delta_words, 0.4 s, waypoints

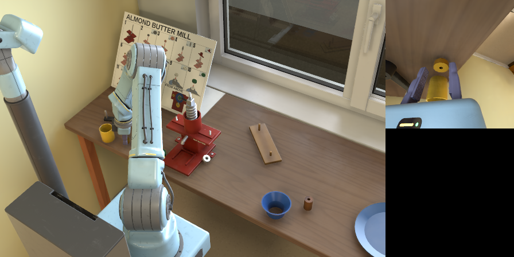R -339 1268 1303, -12 99 0, 3 0 -100, 44. Camera 1295, -5 68 73, 100 7 0

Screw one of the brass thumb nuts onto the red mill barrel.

R down 7 away 2 tipaway 0
